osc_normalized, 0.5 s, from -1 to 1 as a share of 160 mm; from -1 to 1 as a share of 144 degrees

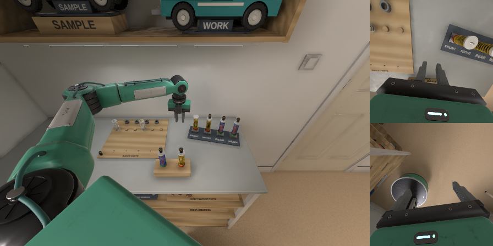R 413 -428 145, 0 0 -100, 0 -100 0, 110. L 617 366 162, 0 0 -100, 41 -91 0, 25. Base. Head 31 41. Camera 127 43 658, 64 38 -66, 51 -86 0

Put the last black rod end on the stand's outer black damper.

[0.000, 0.002, 0.001, 0.000, 0.000, 0.000, -1.00, -0.636, 0.616, -0.154, -0.001, -0.002, 0.034, 0.55, 0.000, 0.000, 0.000, 0.000, 0.000]
